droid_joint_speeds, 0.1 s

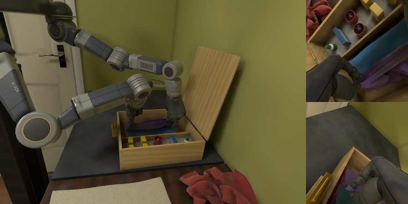R joints 18 44 -53 75 70 -89 -69, 455 -8 73, 0 0 -100, -29 96 0, 2, tips 15 26 124, 19 40 121, 7 45 63, -10 43 56, -22 42 51. L joints -8 70 -50 27 44 -80 -44, 623 46 77, -6 55 -83, -31 78 54, 0, tips 12 -44 121, 26 -47 124, 6 -63 123, -10 -43 56, -22 -42 51. Torso joints 564. Base. Camera 581 -658 469, -5 91 -40, 100 8 5

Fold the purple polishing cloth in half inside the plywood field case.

[0.09, -0.09, -0.02, -0.06, -0.04, 0.03, -0.16, 1.00, 0.000, 0.000, 0.000, 0.000, 0.000, 0.000, 0.000, 0.000, 0.000, 0.000, 0.000, 0.000, 0.000, 0.000, 0.000, -0.17, 0.05, 0.02, -0.30, 0.02, 0.15, -0.06, 1.00, 0.000, 0.000, 0.000, 0.000, 0.000, 0.000, 0.000, 0.000, 0.000, 0.000, 0.000, 0.000, 0.000, 0.000, 0.000, 0.000, 0.000, 0.000, 0.00]
